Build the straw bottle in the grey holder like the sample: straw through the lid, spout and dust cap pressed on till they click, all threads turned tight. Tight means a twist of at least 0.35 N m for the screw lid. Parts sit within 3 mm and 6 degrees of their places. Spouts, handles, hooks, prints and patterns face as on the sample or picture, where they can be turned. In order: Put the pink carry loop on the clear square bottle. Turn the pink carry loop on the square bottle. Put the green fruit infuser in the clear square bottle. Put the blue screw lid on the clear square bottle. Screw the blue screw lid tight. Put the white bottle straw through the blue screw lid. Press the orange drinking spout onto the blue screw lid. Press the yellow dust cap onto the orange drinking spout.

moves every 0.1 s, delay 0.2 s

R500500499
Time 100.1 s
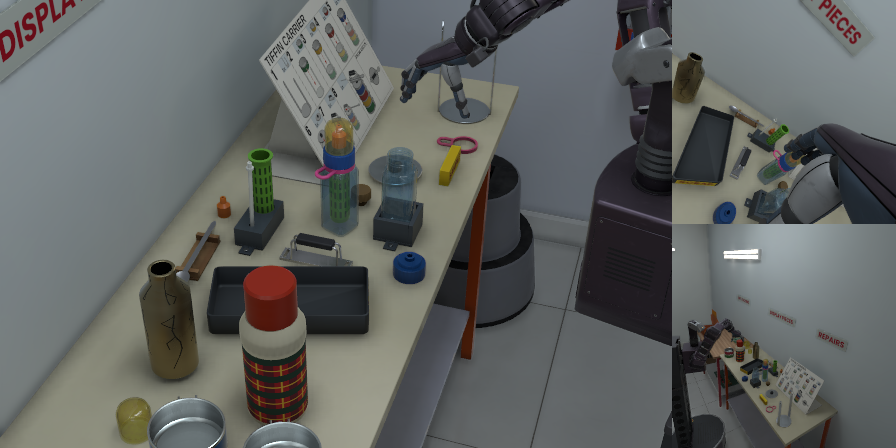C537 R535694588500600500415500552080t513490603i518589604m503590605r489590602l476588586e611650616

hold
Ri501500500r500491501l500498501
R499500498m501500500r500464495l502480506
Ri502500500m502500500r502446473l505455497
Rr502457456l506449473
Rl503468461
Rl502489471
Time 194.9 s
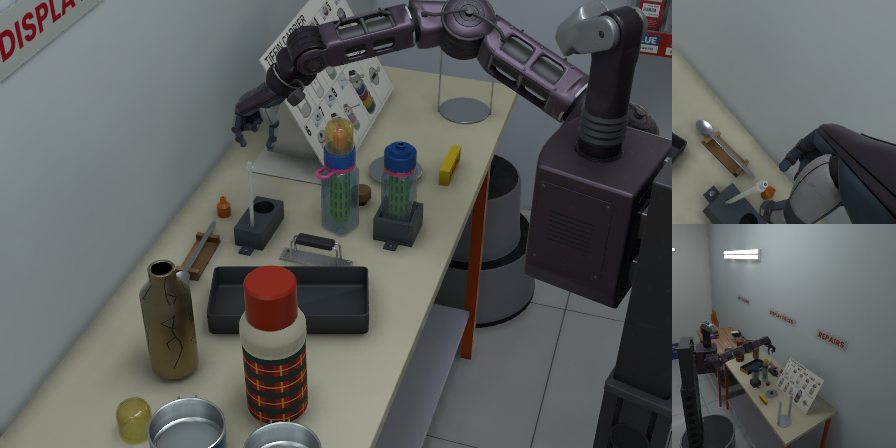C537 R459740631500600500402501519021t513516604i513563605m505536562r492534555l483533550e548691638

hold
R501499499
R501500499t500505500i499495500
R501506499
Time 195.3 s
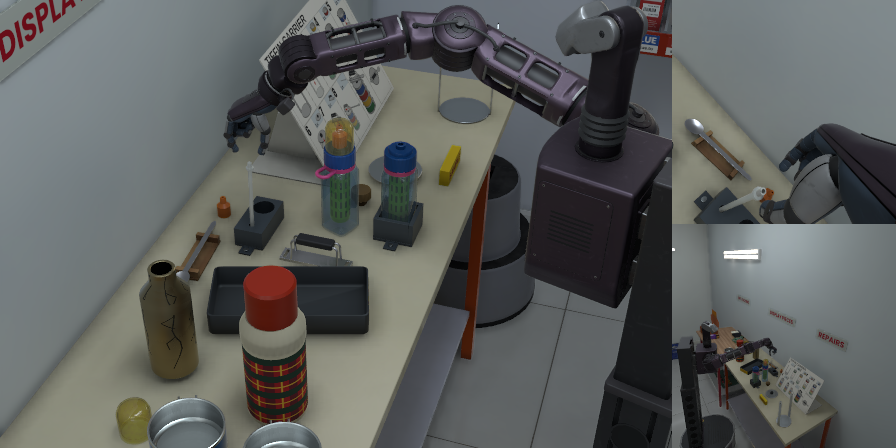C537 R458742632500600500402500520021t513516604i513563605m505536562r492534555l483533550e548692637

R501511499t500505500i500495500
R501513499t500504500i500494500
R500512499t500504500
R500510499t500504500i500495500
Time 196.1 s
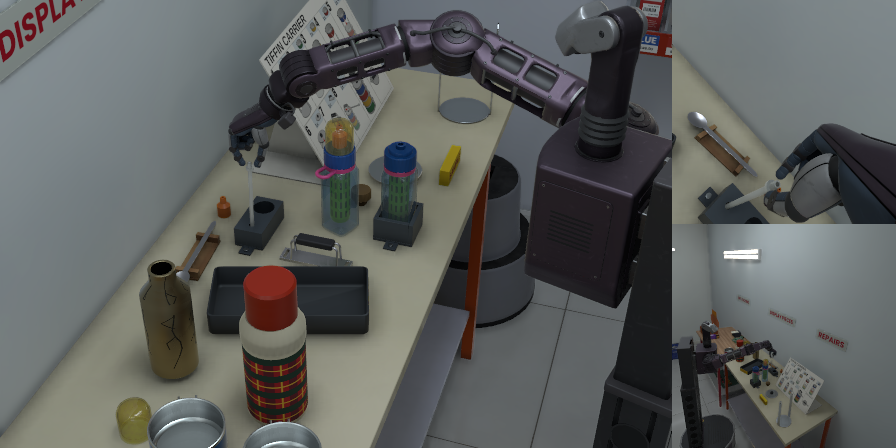C537 R458749632500600500402500520004t513526605i513551606m505536562r492534555l483533550e547695638

Rt500505500i500494500
Rt500502499i500497499
Rt500506498i501493497m500500499r500500499l500500499
Rt501509497i502491496m501500497r500500497l500500498
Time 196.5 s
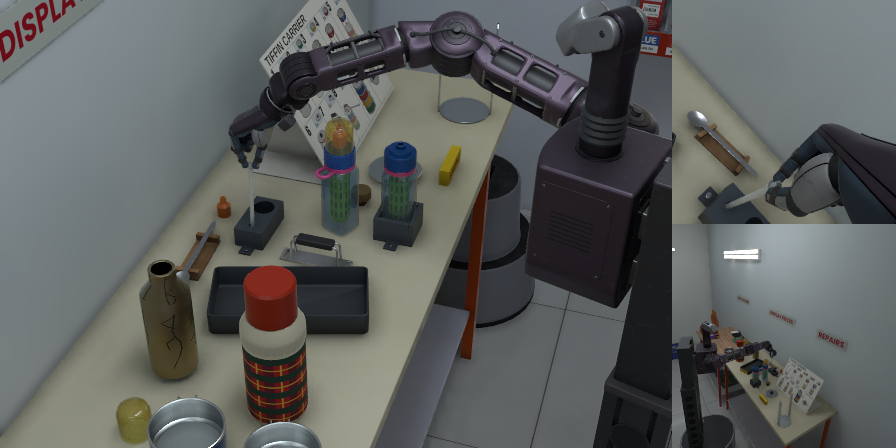C537 R458749632500600500402500520000t513529605i513547606m505536562r492534555l483533550e547695638

R501489499t501510497i502490496
R501469499t501510497m500500497l500500498
R503452498500501500500m500500497r499500498l500500498
R507445496500502500500r499500498
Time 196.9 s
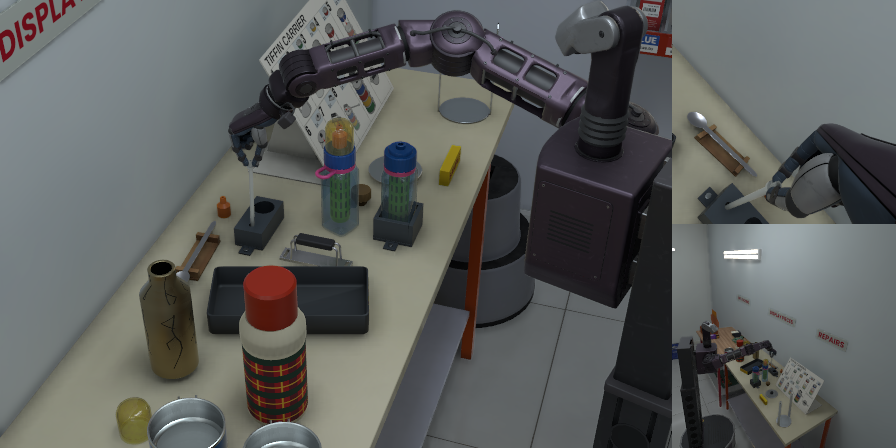C537 R458744633500600500402500520000t513529604i514545605m506536559r492534552l482533548e548693638

R515447493500504500500m500500497r500500498l501500498e513468496
R526451489500505500500
R537459485500506500500m500500498r500500498l500500498
R544467482500507500500
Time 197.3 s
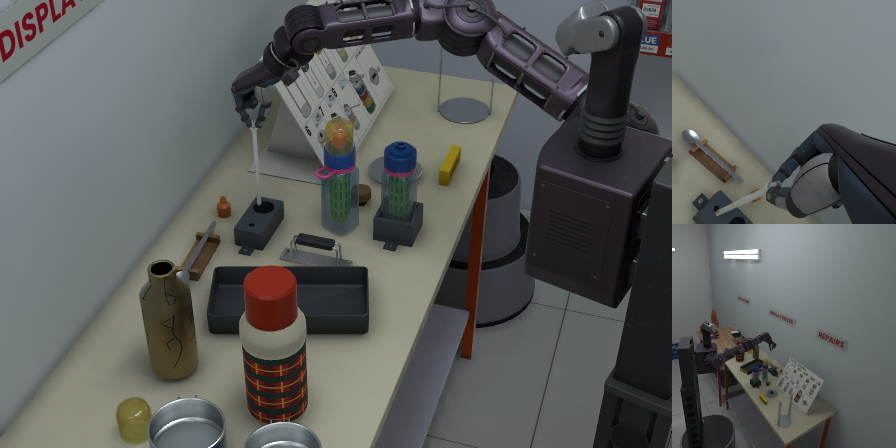C537 R464723630500600500403500525000t513530604i514545605m505537556r492534550l483533546e554681637

R548474483500507499500i501492497m500501498r500501498l500500498e538464507
R551478486500506499500e540467506
R553478492500506499500e544472507
R553478499499507499500e545479509
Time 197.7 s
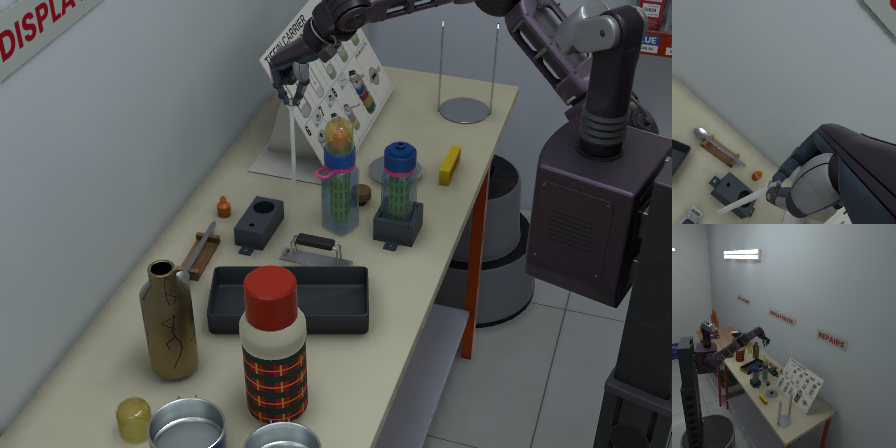C537 R483711624499600501406499534000t513530604i514545605m505537554r492535548l482533544e569665640

R552478508499507499500r499501499l500501500e546484512
R550478516500507499500e547489514
R548480522500506499500e546495515
R546482526500506499500e546500516
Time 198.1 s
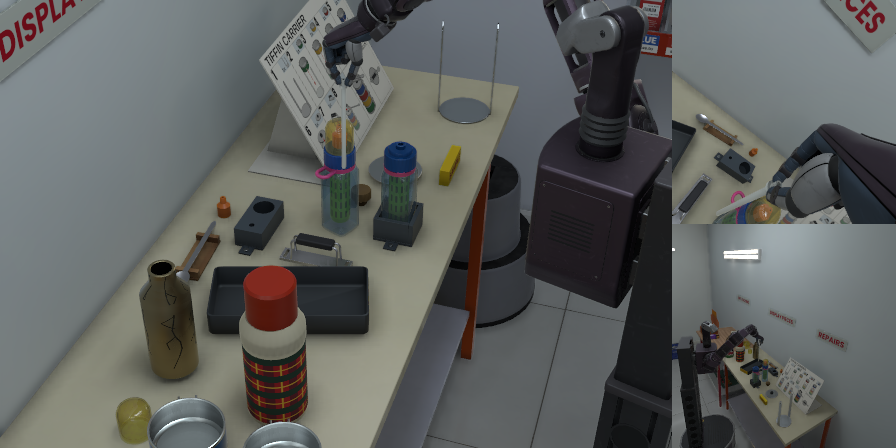C537 R505701627499600500410499543000t513530604i514545605m505538553r491535547l482534543e589658645

R542489526500506499500e542505516
R536500524500506499500t502510497m500500499r500501499l500501499e536508515
R525507516500504499500
R511505507500502499500
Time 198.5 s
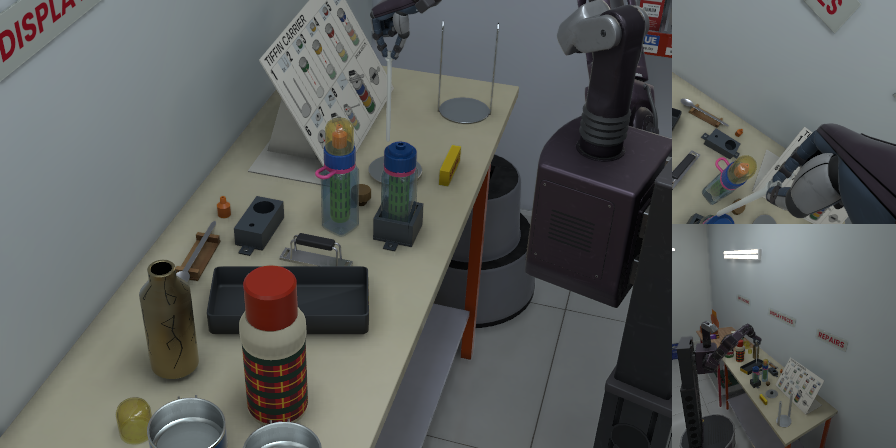C537 R523697638499600500414500551000t513530604i514545605m505538553r491536547l482534543e606659651

hold
hold
hold
R499501499500500501500
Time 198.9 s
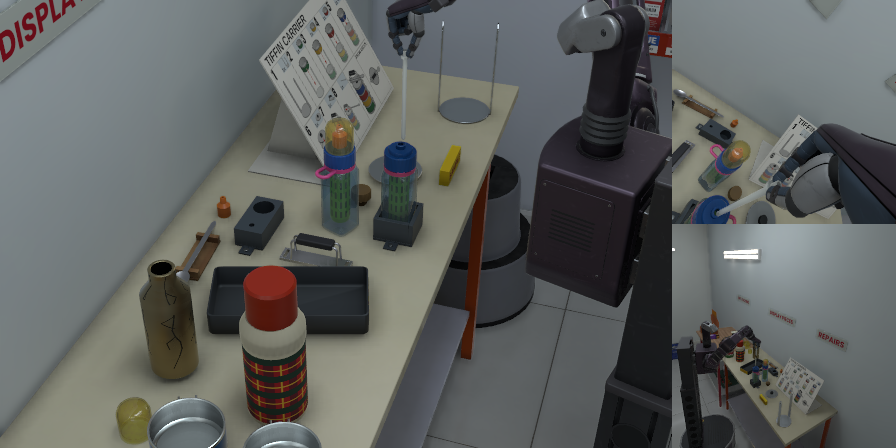C537 R526698640500600500415500552000t513530604i514545605m505538552r491536547l482535543e609660653

R498503500
R498505500
R499505499
R499505498
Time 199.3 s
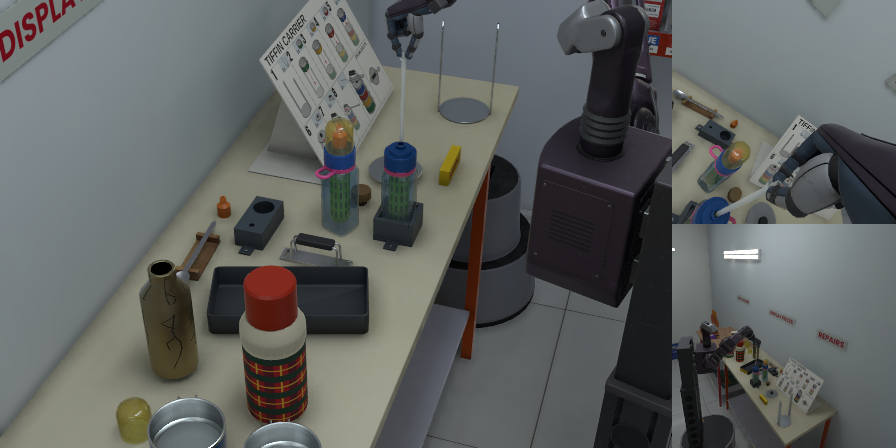C537 R525700640499600500415499552000t513530604i514545605m505538552r491536547l482535543e609661653

R500506498501500500500
R500507499
R500507499
R500505499
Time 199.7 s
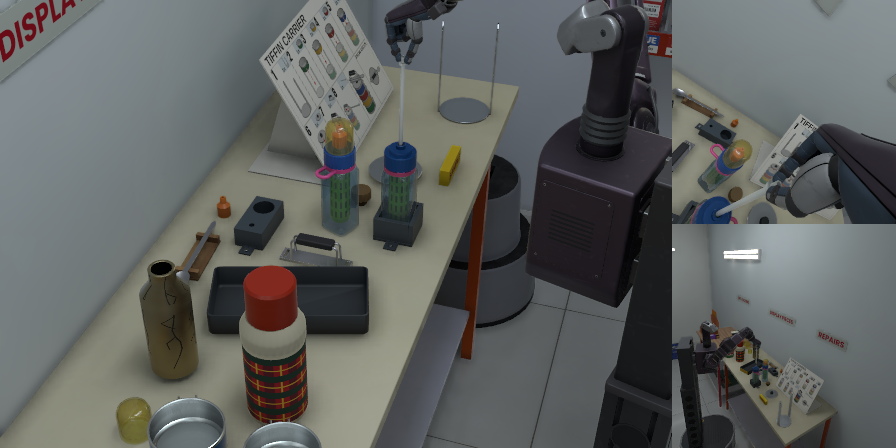C537 R525702640499600501415499552000t513530604i514545605m505538552r491536547l482535543e609661654

hold
R499502499
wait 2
R499510499
R500520499
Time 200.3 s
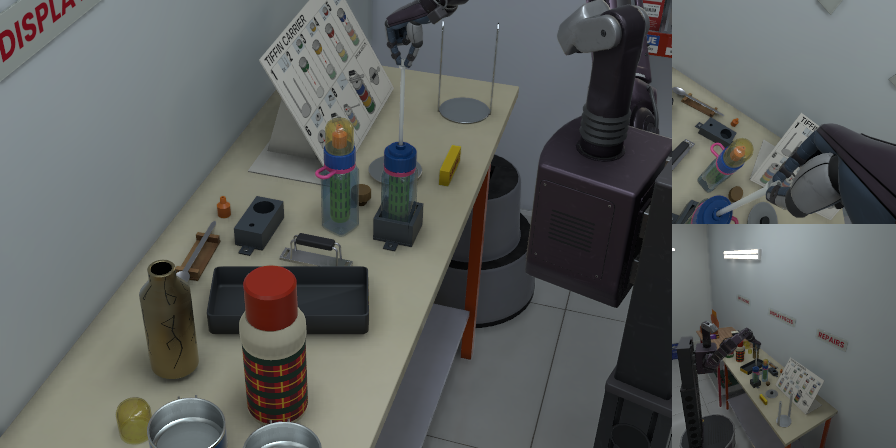C537 R525703640499600500415499552000t513530604i514545605m505538552r491536547l482535543e609662654

R500529499
R499533500
R499536500e493516513
R500538499
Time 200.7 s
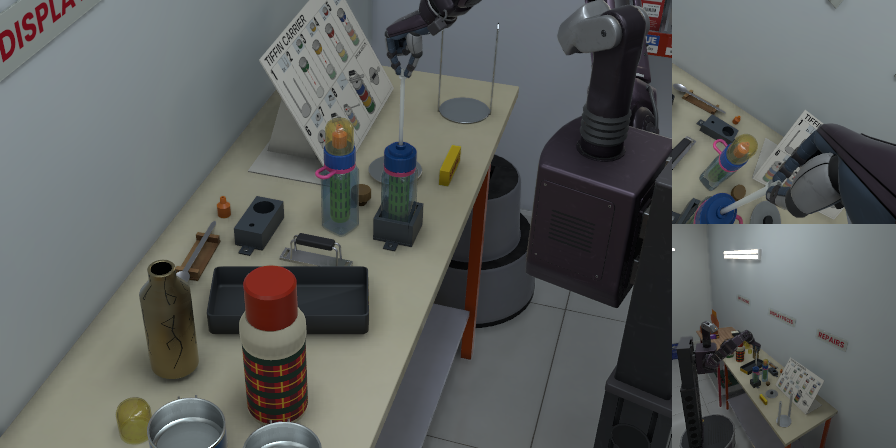C537 R525711640499600501415499552000t513530604i514545605m505538552r491536547l482535543e607664656

R500539499
R499538499
R499537499
R500536499
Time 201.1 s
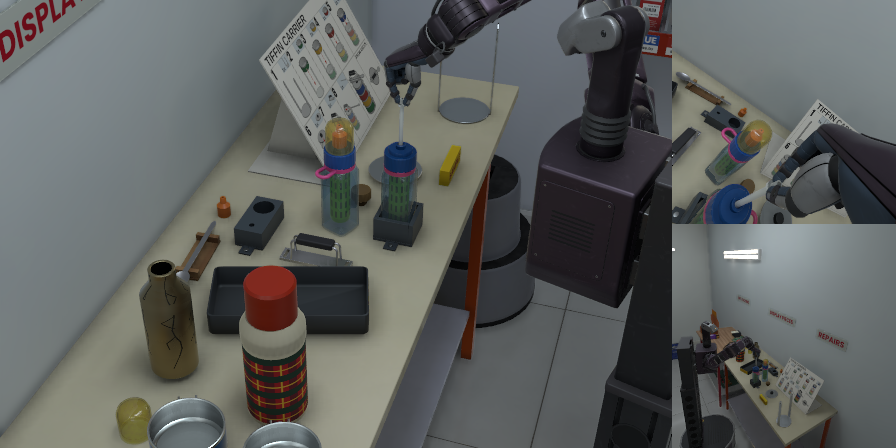C537 R525725640499600501415499552000t513530604i514545605m505538552r491536547l482535543e604670661

R500532500
R500527500e492518511
R500522499
R500517499
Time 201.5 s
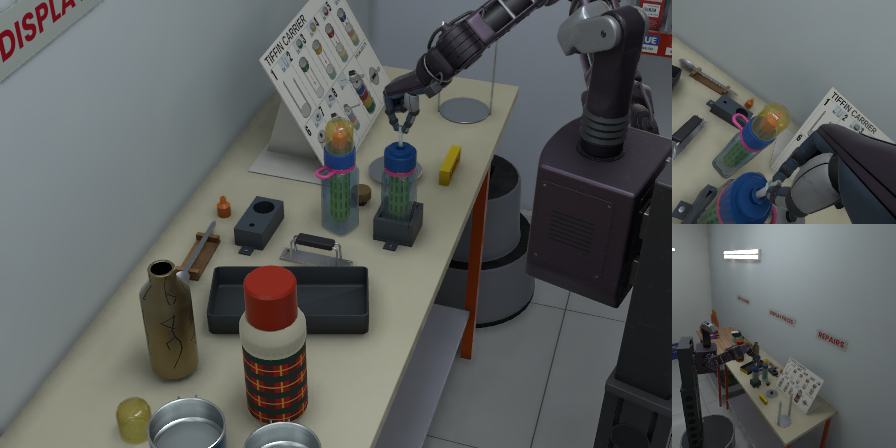C537 R525738640499600501415499552000t513530604i514545605m505538552r491536547l482535543e600676664

R500512499
R500512499
R500508500
R500503500
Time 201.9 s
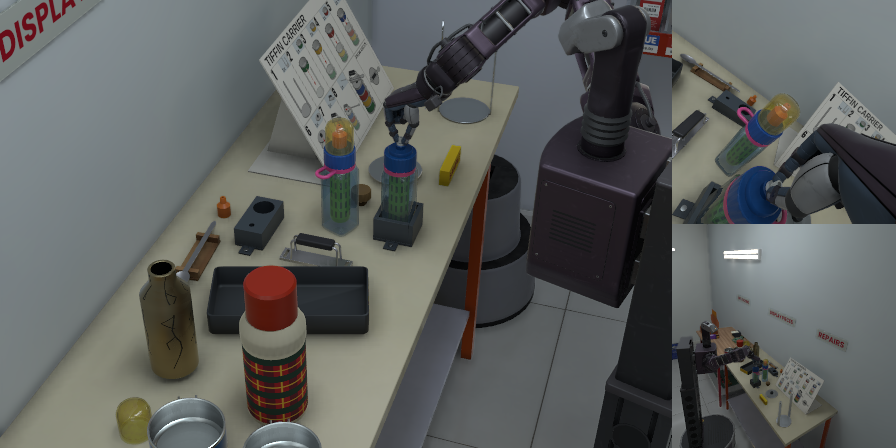C537 R525741640498600501415498552000t513530604i514545605m505538552r491536547l482535543e599678665

R500502500
R500502499
Rt500509497i501491497
hold
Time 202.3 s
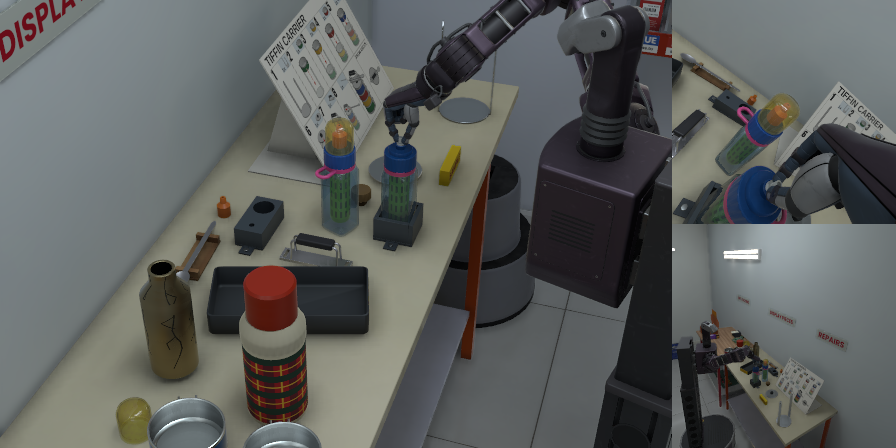C537 R525741640499600501415499552000t513530604i514545605m505538552r491536547l482535543e599678665

hold
R499500499t501505499i501496499
R500498499t501500500i500501500
R500498500t500498500i500502500
Rt500496500i499504500
Rt500491500i499511500m500500502r500500501l500500501
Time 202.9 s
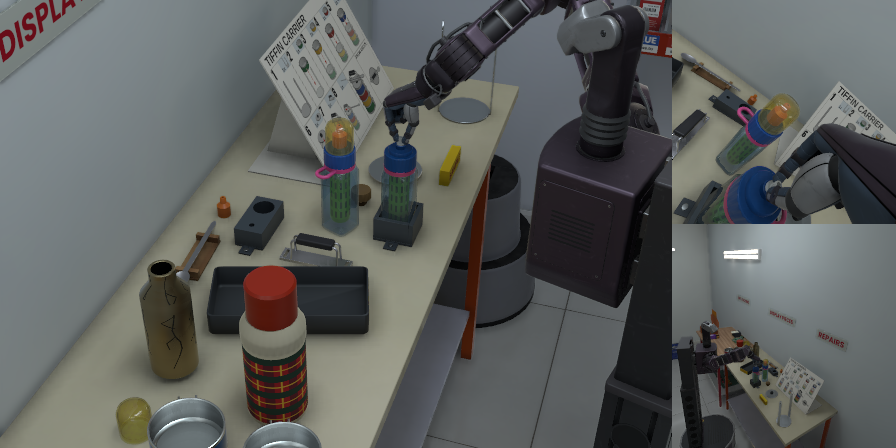C537 R525741640499600500415499552000t513529605i514547606m505538552r491536547l482535543e599678665

R499499498m500499506r500497503l501498504
Rt500496500m500499504r500499504l500499503
Rm500498504r500499506l501499505
Rm500499503r500499505l500499503
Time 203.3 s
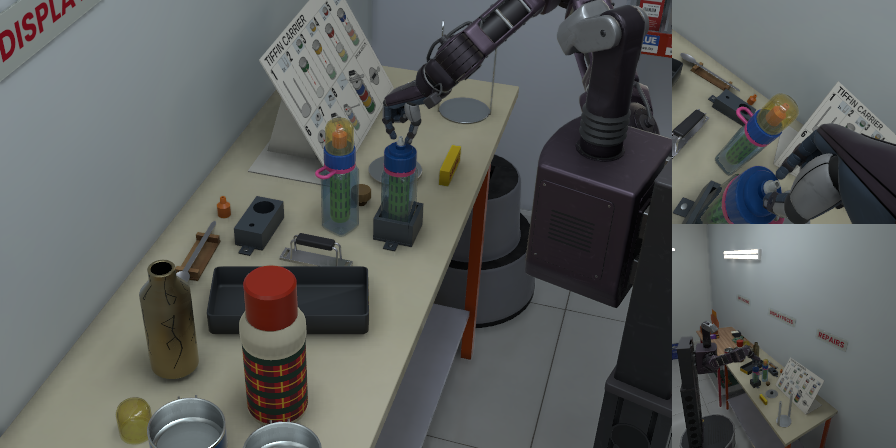C537 R525741640499600500415499552013t513521605i513556606m505537556r491535549l482534545e599677665

R500489500t500493500i500508500m500499503r500499504l501499503
R498471500500499500500r500500502
R492459504500497500500m500500502l500500501
R482456511500495500500t500497500m500501502r500500501l500500501e504488493
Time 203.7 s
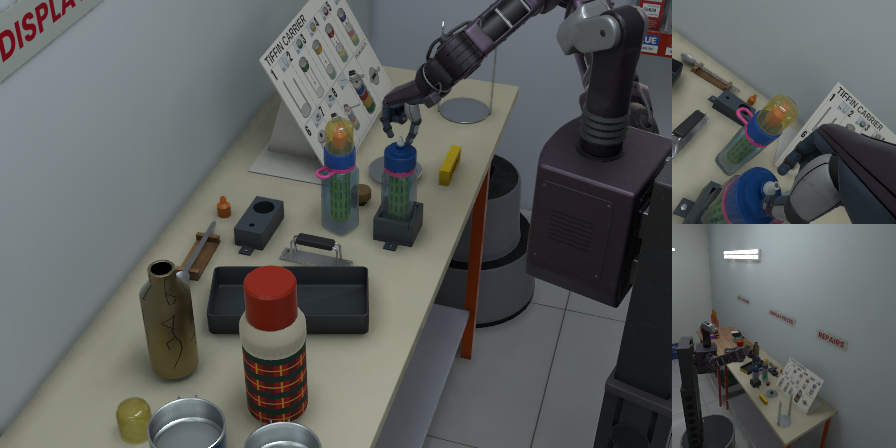C537 R525738640499600500415499552018t513518605i513562606m506535560r492534554l482533549e601676664

R471465519500495500500
R461479524500495500500
R460496525500495500500
R467511521500495500500
